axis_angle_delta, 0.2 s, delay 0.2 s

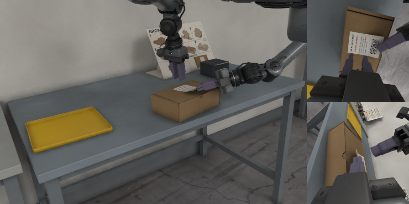R 456 89 879, 59 77 -24, 34 3 94, 0. L 526 137 924, 0 -14 -99, -99 -11 2, 27. Base. Camera -350 834 1264, 78 -50 -37, -56 -82 -6

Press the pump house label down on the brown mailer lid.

right position: 0.0 0.0 0.0; gripper: 0.0
left position: 0.6 -4.7 -4.4; rotation: -0.13 0.99 0.00 1.1
base: 0.0 0.0 0.0
